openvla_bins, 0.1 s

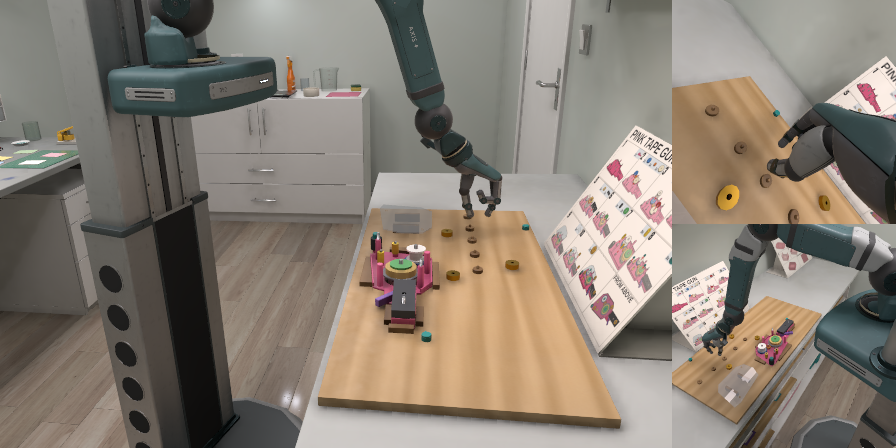R 314 -28 1205, 3 93 36, 100 -6 7, 12, tips 15 28 124, 15 66 126, 6 43 74. Base. Camera 493, -3 -93 -36

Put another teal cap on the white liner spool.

145 126 133 128 126 128 33 128 128 128 128 128 128 128 128 128 128 128 128
